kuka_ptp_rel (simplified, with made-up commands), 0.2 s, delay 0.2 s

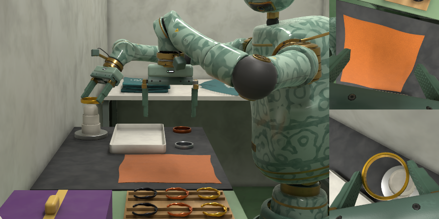R joints 95 41 -78 84 -113 63 -18, 689 -156 945, 49 46 -74, 69 -73 0, 77. L joints 97 61 -65 120 149 -138 21, 444 281 978, 0 0 -100, 100 -2 0, 110. Torso joints 223. Base. Camera 501 1477 1207, -4 -98 -18, -100 4 1

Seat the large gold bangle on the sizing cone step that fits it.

R: PTP_REL {A1 0.30, A2 0.34, A3 -0.23, A4 0.12, A5 -0.59, A6 0.35, A7 0.60}
R: GRIP(63.2)
L: PTP_REL {A1 0.03, A2 0.00, A3 -0.01, A4 0.04, A5 0.02, A6 0.00, A7 0.05}
